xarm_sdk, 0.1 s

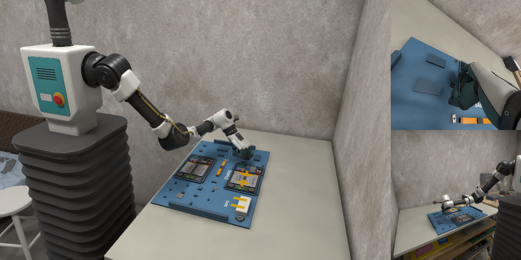R 386 -585 24, 0 0 -100, -26 -96 0, 10, tips 17 29 106, 18 65 108, 7 43 74, -10 41 66, -21 39 60. Base. Camera -761 -780 682, 86 32 -40, 36 -93 0
arm.set_servo_cartesian([386.0, -584.5, 23.9, 179.9, 0.0, -15.4])
arm.set_gripper_position(87)
arm.move_thumb(17.4, 29.3, 106.3)
arm.move_index(17.6, 64.8, 107.8)
arm.move_middle(6.6, 43.4, 73.8)
arm.move_ring(-9.7, 40.7, 65.8)
arm.move_little(-21.4, 39.1, 59.8)
base.move(0.0, 0.0, 0.0)

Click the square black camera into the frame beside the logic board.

arm.set_servo_cartesian([384.7, -588.6, 18.0, 179.9, 0.0, -15.3])
arm.set_gripper_position(86)
arm.move_thumb(17.7, 29.6, 106.7)
arm.move_index(17.7, 64.6, 107.7)
arm.move_middle(6.6, 43.6, 73.5)
arm.move_ring(-9.7, 40.7, 65.9)
arm.move_little(-21.2, 39.1, 59.8)
base.move(-0.1, 0.1, 0.0)
